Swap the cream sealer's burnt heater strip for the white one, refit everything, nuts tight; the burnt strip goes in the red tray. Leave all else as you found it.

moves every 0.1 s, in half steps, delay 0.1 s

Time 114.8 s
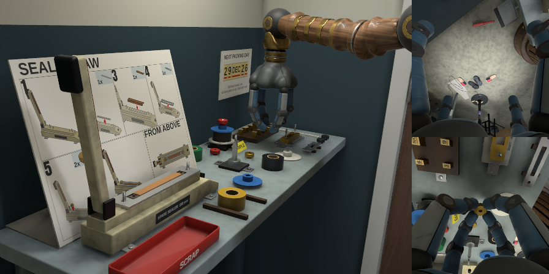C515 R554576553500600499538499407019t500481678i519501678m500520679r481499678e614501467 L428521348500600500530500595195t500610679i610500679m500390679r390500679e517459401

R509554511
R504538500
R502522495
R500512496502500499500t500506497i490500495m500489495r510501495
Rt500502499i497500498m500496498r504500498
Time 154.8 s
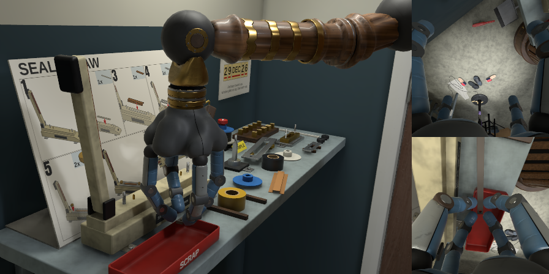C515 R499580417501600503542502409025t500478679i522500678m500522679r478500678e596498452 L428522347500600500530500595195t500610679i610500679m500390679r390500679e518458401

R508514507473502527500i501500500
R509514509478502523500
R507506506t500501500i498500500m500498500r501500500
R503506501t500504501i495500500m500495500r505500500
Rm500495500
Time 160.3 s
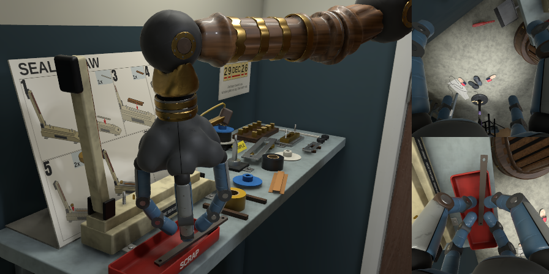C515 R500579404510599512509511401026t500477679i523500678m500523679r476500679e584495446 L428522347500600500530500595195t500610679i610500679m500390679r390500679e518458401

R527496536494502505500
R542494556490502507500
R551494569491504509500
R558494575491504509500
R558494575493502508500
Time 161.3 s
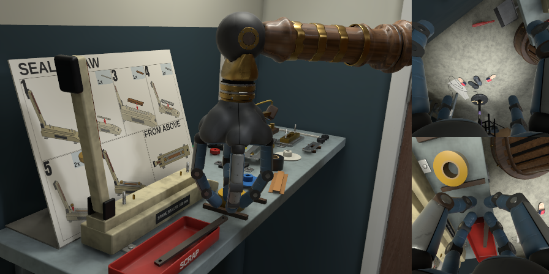C515 R519580430500600499505499400026t500477679i523500678m500523679r477500679e620501456 L428521347500600500530500595195t500610679i610500679m500390679r390500679e517458401

R491506489
R486500484
R486498482
R483498481
R482498480
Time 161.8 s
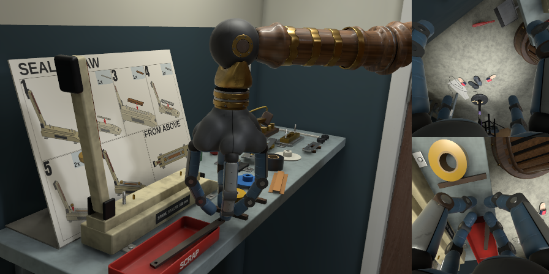C515 R516582427500600500505500400026t500477679i523500678m500523678r477500679e616501455 L428521347500600500530500595195t500610679i610500679m500390679r390500679e518458401

R483498481
R486498484
R493492490
R498486496
R503488501
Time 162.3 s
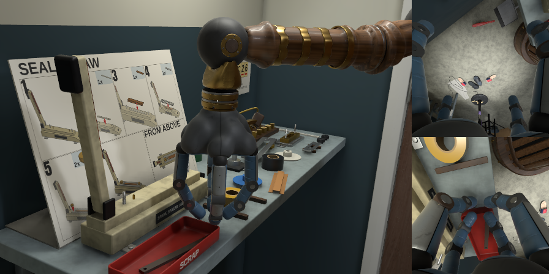C515 R511581423500600500505500400026t500477679i523500678m500523678r477500679e611501454 L428522347500600500530500595195t500610679i610500679m500390679r390500679e518458401

hold
R503498501
hold
R503498501t500499500i501500501m500501501
R510490517
R522480540i501500500m500501500
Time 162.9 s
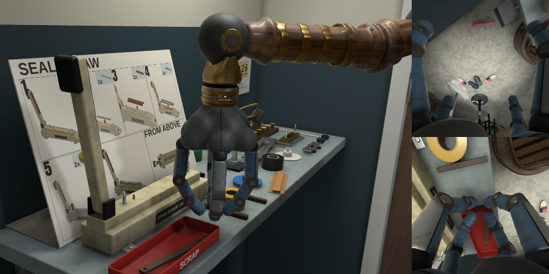C515 R511580423500600500505500400026t500477679i523500679m500523679r477500679e611501454 L428522347500600500530500595195t500610679i610500679m500390679r390500679e518458401

R537472567500504500500
R546470587500506500500
R548478597500516500500
R548488601502528499500
R548494601502532499500
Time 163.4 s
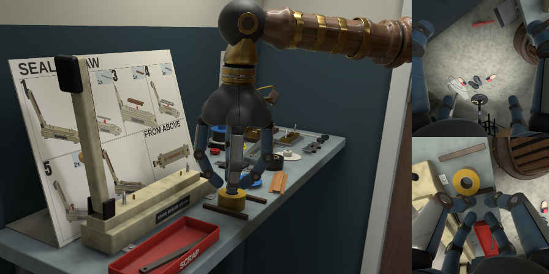C515 R521573442499600499498499400028t500476679i524500679m500524679r477500679e625501456 L428521347500600500530500595195t500610679i610500679m500390679r390500679e518458401

R547496600502532499500
R547498600504532498500
R548496601504534498500
R548496601502534499500
R547496600502532499500
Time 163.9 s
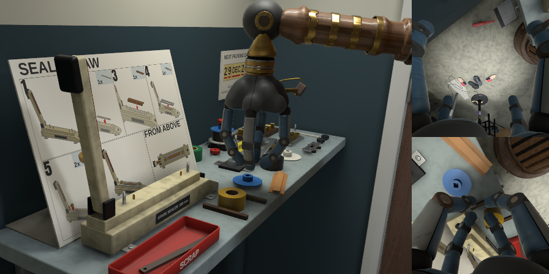C515 R533572470500600500467500406028t500476679i524500679m500524679r477500679e637500456 L428521347500600500530500595195t500610679i610500679m500390679r390500679e517458401

R545496600502532499500
R547496600502534499500
R547498600502534499500
R547496600504532498500
R547496600504532498500
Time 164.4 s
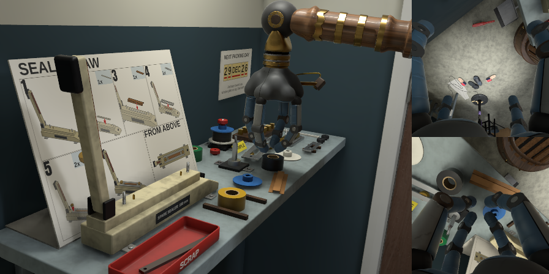C515 R546571498500600500439500421028t500476679i524500679m500524679r477500679e641499454 L428521347500600500530500595195t500610679i610500679m500390679r390500679e517458401

R547496600502532499500
R547496600503534501500
R545496600504534500500
R547498600504532498500
R544498599502532499500
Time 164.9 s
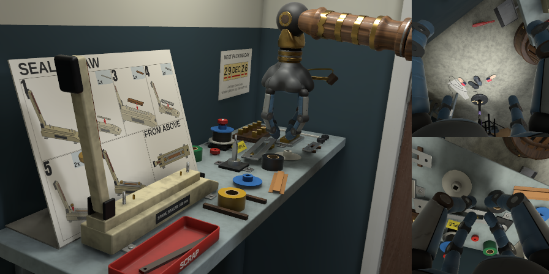C515 R559570526501600501417501444028t500476679i524500679m500524679r477500679e636500455 L428521348500600500530500595195t500610679i610500679m500390679r390500679e517458401

R546498598503532501500
R547496600504532500500
R547496600504534498500
R544496599504532498500
R544498599504520498500
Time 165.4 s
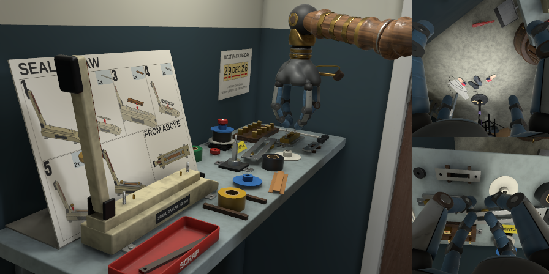C515 R572570554501600502404501473028t500476679i524500679m500524679r477500679e622501462 L428521348500600500530500595195t500610679i610500679m500390679r390500679e517458401

R547496600
R545496600
R545496600
R541504598504500498500
R538516595
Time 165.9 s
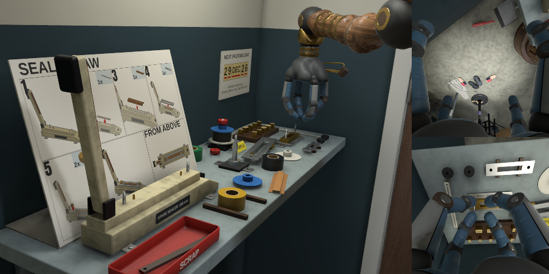C515 R585570583501600501402501482028t500476679i524500679m500524679r477500679e604498479 L428521348500600500530500595195t500610679i610500679m500390679r390500679e518458401

R525534574
R509550549
R499546527
R495532513
R497516503
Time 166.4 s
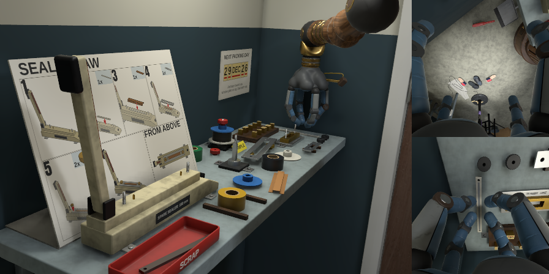C515 R590581601501600502402501482028t500476679i524500679m500524679r477500679e596491497 L428521348500600500530500595195t500610679i610500679m500390679r390500679e517458401

R499504498
hold
hold
hold
hold
hold
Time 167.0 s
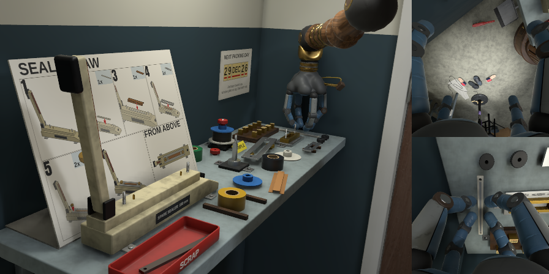C515 R589584602502600503402502482028t500476679i524500679m500524679r477500679e595491497 L428521348500600500530500595195t500610679i610500679m500390679r390500679e517458401

R500496496
hold
hold
hold
R499508498
R498520501
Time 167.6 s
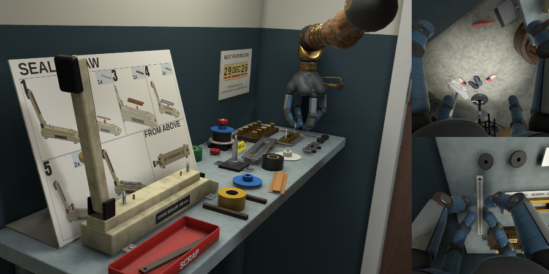C515 R589584601502600503402502482028t500476679i524500679m500524679r477500679e596491497 L428521348500600500530500595195t500610679i610500679m500390679r390500679e517458401

R498524501e488490516
R500522500
R501512497
Rt500503500i498500501m499498501r503500500
Rt500505500i497500501m499496501r505500500
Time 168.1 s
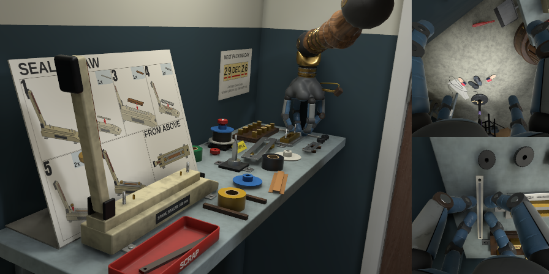C515 R588588602502600503402502482027t500477679i523500678m501523678r477500679e594490500 L428521347500600500530500595195t500610679i610500679m500390679r390500679e518458401

Rt500506500i496500501r506500500
R504508498500500500500t500506499i496501500m500495500r506500499
Rt500506499i496501500m500495500r506500499
Rt500505500i500501500m500496500r506500500
Rt500502499i497500499m500497499r504500498
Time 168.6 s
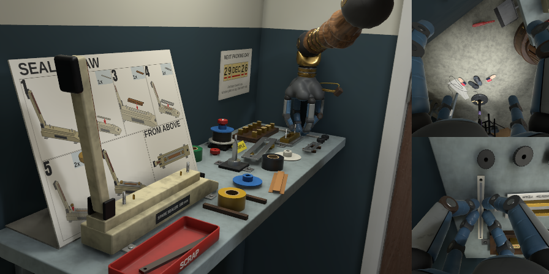C515 R588588602501600503402502482013t500485679i518500679m500517679r484500679e594490500 L428521347500600500530500595195t500610679i610500679m500390679r390500679e518458401

Rt500505497i491500496m499492496r509500495
Rt500505497i490500496m499491496
R506502495
R506494495
R505482496
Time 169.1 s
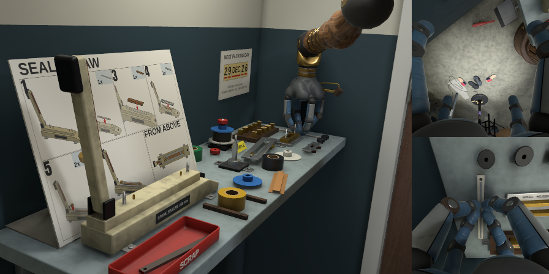C515 R588588602501600503402502482008t500487678i515502678m502515678r486498678e594490500 L428521348500600500530500595195t500610679i610500679m500390679r390500679e518458401

R503474497
R501480497
hold
hold
hold
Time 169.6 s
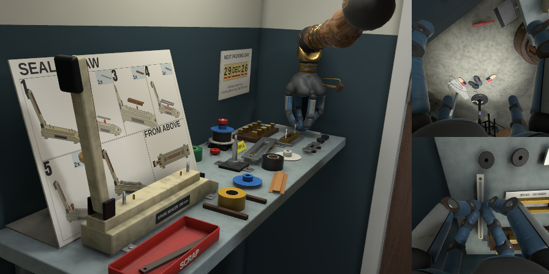C515 R589585602502600503402502482008t500487678i515502678m502514678r487498678e594490498 L428521348500600500530500595195t500610679i610500679m500390679r390500679e517458401

R503482497
R500462491
R497444475500498500500
R495438454500494500500
R488450429498482501500
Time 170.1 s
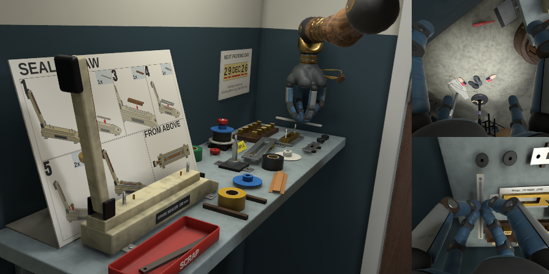C515 R588576599502600503402502481008t500487678i515502678m502514678r487498678e595492494 L428521348500600500530500595195t500610679i610500679m500390679r390500679e518458401

R481468408498470501500
R475482400498464501500
R468490400496462500500
R460494402496462500500
R455496404496462502500
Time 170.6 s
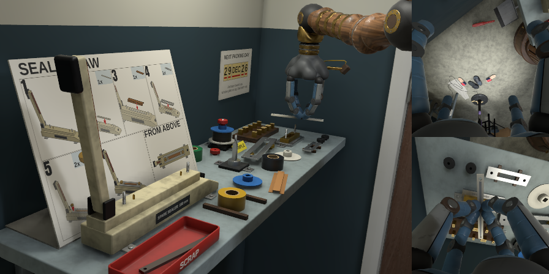C515 R581568574502600503412503452008t500487678i515502678m502514678r487498678e609499473 L428521347500600500530500595195t500610679i610500679m500390679r390500679e518458401

R453498405496462502500
R453498405498462501500
R453496405498462501500
R453496405496462502500
R453496405496464502500
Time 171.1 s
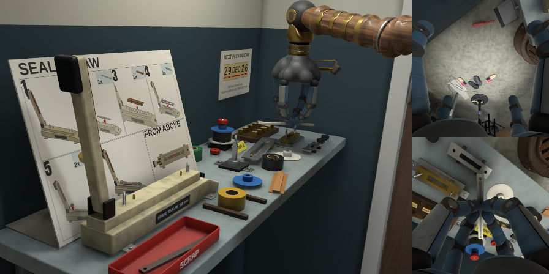C515 R567568548501600503435503424008t500487678i515502678m502514678r487498678e625501460 L428521348500600500530500595195t500610679i610500679m500390679r390500679e518458401

R453496405497464499500
R453498405497462499500
R453498405496462502500
R453496405496462502500
R451496406498462501500
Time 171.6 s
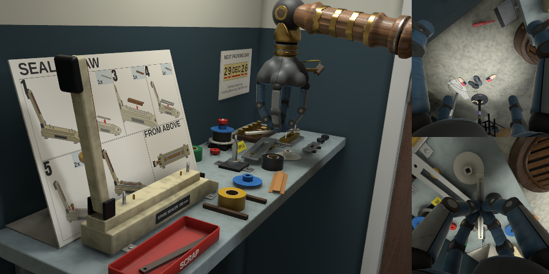C515 R554567523500600502465502406008t500487678i515502678m502514678r487498678e634500456 L428521348500600500530500595195t500610679i610500679m500390679r390500679e517458401

R452496408498464501500
R452496408498464501500
R449496411498464501500
R446496413498462501500
R443496412498462501500
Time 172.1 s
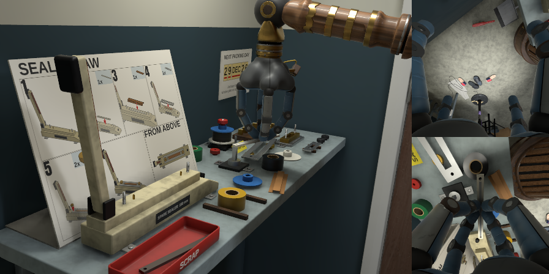C515 R539566497500600502500502400008t500487678i515502678m502514678r487498678e636500456 L428521347500600500530500595195t500610679i610500679m500390679r390500679e517458401

R441496412498466501500
R443496416498474501500
R443496416499484503500
R442496414
R442496414
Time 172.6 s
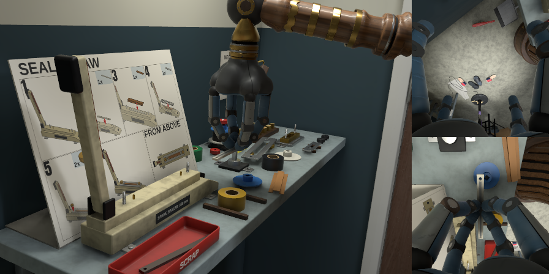C515 R522565474499600501525502403008t500487678i515502678m502514678r487498678e628501457 L428521347500600500530500595195t500610679i610500679m500390679r390500679e518458401

R439498418
R434500422
R429500429
R425502435
R426502441
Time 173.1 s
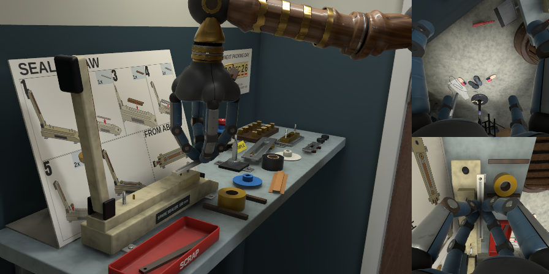C515 R503566452499600501525502403008t500487678i515502678m502514678r487498678e611501457 L428521347500600500530500595195t500610679i610500679m500390679r390500679e518458401

R433502449
R450500461
R465502472
R483512486
R497520497
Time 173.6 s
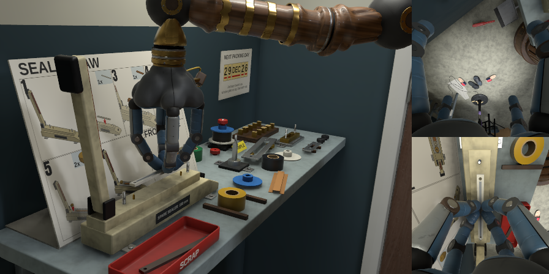C515 R488567441499600501525502403008t500487678i515502678m502514678r487498678e593498455 L428522347500600500530500595195t500610679i610500679m500390679r390500679e518458401

R504514500
hold
R503498501
hold
hold
hold
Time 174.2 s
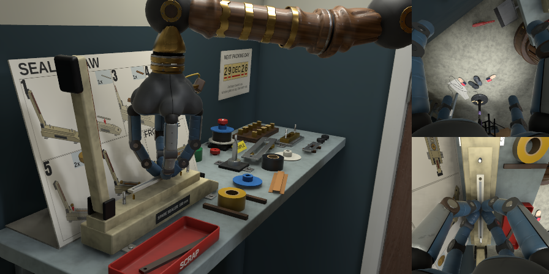C515 R488570441499600501524501403008t500487678i515502678m502514678r487498678e593498455 L428522347500600500530500595195t500610679i610500679m500390679r390500679e518458401

R503500503
hold
hold
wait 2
R503502501
R503508501500498500500
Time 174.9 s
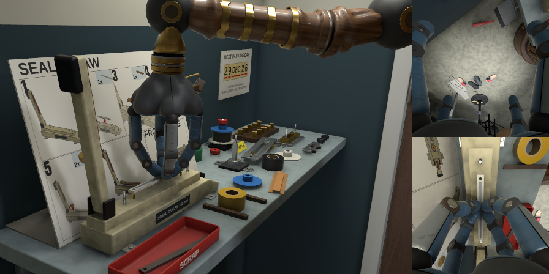C515 R488570441498600501524501403008t500487678i515502678m502514678r487498678e593498455 L428521347500600500530500595195t500610679i610500679m500390679r390500679e518458401

R503512501
R503512501
R503512501
R502508499
hold
